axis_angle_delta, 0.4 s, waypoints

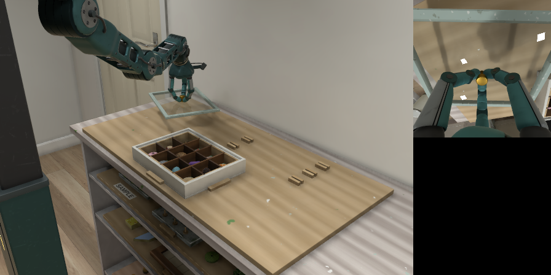R 599 331 109, 0 0 -100, -73 -69 0, 9, tips 0 -13 151, 10 6 151, -11 6 151. Base. Camera -258 -938 694, 54 71 -45, 79 -61 -1

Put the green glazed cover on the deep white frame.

position: -8.7 -13.4 0.6; rotation: -0.02 0.04 1.00 7.6; gripper: 0.6; thumb: 0.0 1.9 -1.0; index: -2.2 -1.4 -1.6; middle: 2.2 -1.6 -1.6
base: 0.0 0.0 0.0
